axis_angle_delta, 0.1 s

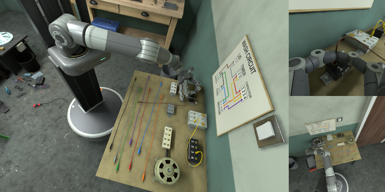R 660 457 58, 95 -24 -19, -23 -97 6, 0, tips 0 -13 160, 30 107 169, 0 7 161, -30 107 170. Base. Camera 706 -200 760, -31 45 -84, 71 70 11

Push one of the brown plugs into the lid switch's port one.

position: -0.4 0.0 -1.6; rotation: -0.12 0.99 0.01 1.0; thumb: 0.0 1.1 -0.8; index: 0.0 0.0 0.0; middle: 0.0 -1.6 -1.2; ring: 0.0 0.0 0.0
base: 0.0 0.0 0.0
